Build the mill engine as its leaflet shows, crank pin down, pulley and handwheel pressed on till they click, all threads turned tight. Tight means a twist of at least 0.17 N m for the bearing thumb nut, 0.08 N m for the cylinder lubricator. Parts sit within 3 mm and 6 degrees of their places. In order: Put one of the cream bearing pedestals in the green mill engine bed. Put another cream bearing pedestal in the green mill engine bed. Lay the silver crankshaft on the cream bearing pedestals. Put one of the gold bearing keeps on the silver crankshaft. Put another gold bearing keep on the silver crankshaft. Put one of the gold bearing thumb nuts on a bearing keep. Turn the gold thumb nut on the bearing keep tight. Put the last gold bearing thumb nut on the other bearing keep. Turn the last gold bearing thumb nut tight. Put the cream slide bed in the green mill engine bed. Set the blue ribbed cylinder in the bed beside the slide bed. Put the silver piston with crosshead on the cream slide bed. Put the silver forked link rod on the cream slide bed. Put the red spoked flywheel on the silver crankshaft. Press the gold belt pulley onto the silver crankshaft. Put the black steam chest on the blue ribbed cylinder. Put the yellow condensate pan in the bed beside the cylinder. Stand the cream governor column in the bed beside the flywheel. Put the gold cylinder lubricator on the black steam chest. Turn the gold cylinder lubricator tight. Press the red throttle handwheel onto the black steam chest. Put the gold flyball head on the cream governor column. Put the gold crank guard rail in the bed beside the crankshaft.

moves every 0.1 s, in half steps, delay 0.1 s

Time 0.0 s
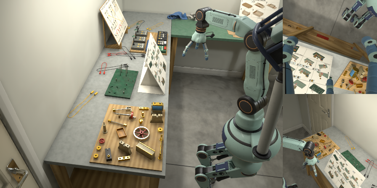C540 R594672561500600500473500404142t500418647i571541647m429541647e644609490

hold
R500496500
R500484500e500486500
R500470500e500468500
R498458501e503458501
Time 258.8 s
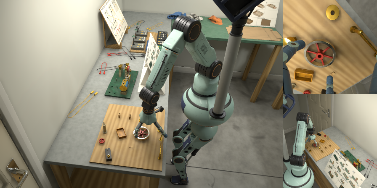C540 R518730447500600500508500400142t500434646i596555630m441534647e556598485

hold
Ri502501498
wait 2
R499514502t500498501i502502497
R499528504
R499536504i502501497
R499536502t500499500i503501496
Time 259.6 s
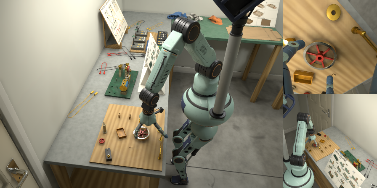C540 R517734448500600500508500400142t500433647i597557627m441534647e554601484

R500532500
R500522500t500501500i504503495
R500512500
R500504500i503502496
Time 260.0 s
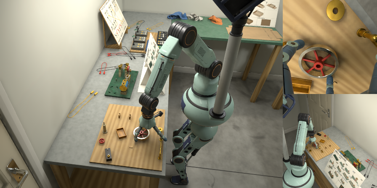C540 R517739448500600500508500400142t500432647i598556627m441534647e551604482

Ri501500499
hold
Rt500504499i502501498m507496500
Rt500504500m516491502
Rt500504500i501500499m516491502
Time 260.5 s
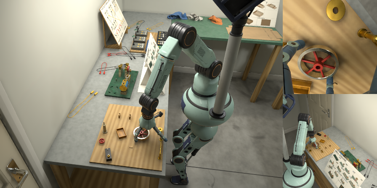C540 R517740448500600500508500400142t500434647i599557625m442533647e551604482

Rt500505499i499499501m516491500
Rt500503499i498499502m515490499
Ri498499502m514488499
Rt500506499m513486498
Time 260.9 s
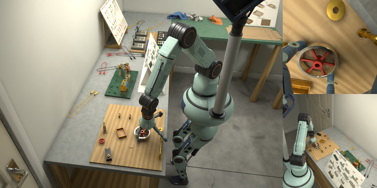C540 R517740448500600500508500400138t500436646i599557626m457528648e551604482

Rt500510501m511484498
Rt500515501m510482497
Rt500520502m509480497
hold
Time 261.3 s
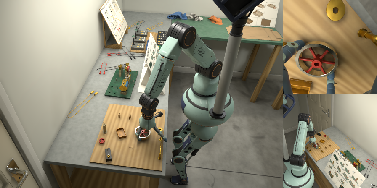C540 R517740448500600500508500400136t500433645i598556626m460526648e551604482

hold
R500488500t500511500
R500476500t500512500
R500472500495502495500
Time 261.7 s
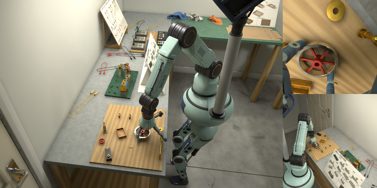C540 R517739448500600500508500400136t500435646i598556626m458526649e552604482

R498476501491502488500t500514501m512482497
R497478503489502480500
R496480501486502477500m513483497
R496482501481502476500
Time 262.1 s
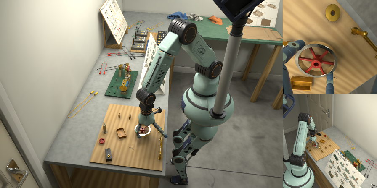C540 R517734448509599494506494400137t500433646i598556627m457524649e551602486

R496482501480504472500
R494482502480504470500
R494484502479504468500
R494486502479504468500
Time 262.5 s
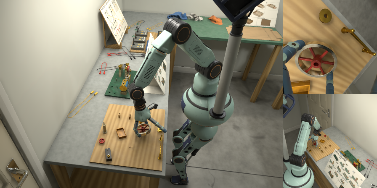C540 R517730448529594480500479402137t500433646i598556627m457524649e546604491

R494484502479504468500
R496486501480502470500
R496488501480502470500
R496488501481504468500
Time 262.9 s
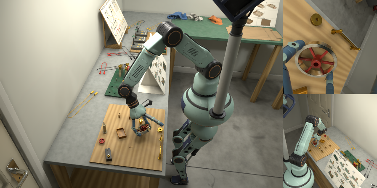C540 R517726448549580465491465407137t500433646i598556627m457524649e538610495

R494488502481504468500
R494488500481502468500
R496488499481502468500
R495490497481502468500
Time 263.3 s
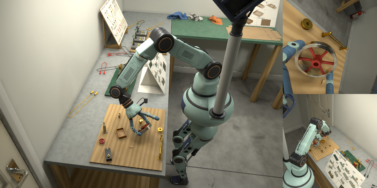C540 R516723447565560454479456413137t500433646i598556627m457524649e529620497

R493490496479502468500
R490492494482502470500
R490496492484502469500
R490504492484502471500
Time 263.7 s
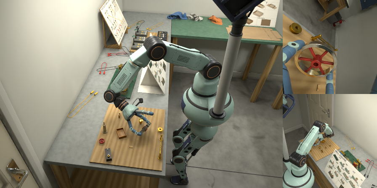C540 R515720446576536446466450420137t500433646i598556627m457524649e522632498

R492510492486500477500
R494510491487500481500
R494512493489502482500
R495510497492502486500
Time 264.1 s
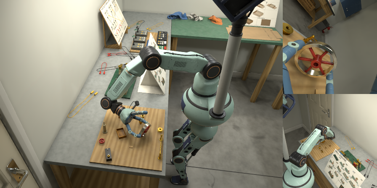C540 R513721444581516443457449425137t500433646i598556627m457524649e517646497

R498508499496500491500
hold
R500502500499500498500
R500500500
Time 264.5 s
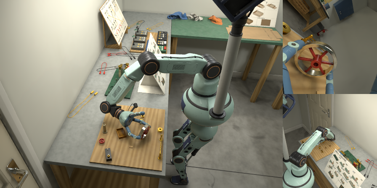C540 R512723443581508442453450427137t500433646i598556627m457524649e516652497

hold
hold
R500504500
R500508500
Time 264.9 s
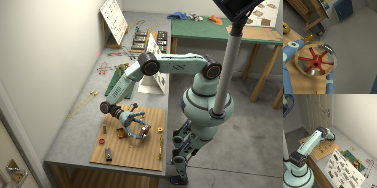C540 R512723443581507442453450427137t500433646i598556627m457524649e516653497

R500510500
R500510500
R500510500
R500510500
